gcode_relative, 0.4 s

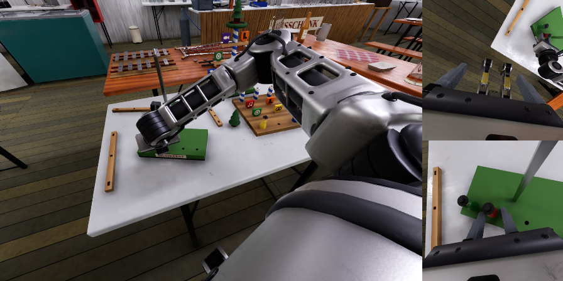R 506 -139 56, 57 -13 -81, -22 -97 0, 35. L 386 120 354, 0 0 -100, 0 -100 0, 110. Base. Head -38 45. Camera 104 -50 450, 56 -43 -71, -61 -79 0

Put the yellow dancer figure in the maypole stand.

T1 G91 G1 X-47.5 Y-10.4 Z36.3 A0.3 B1.4 C2.4 S48.2
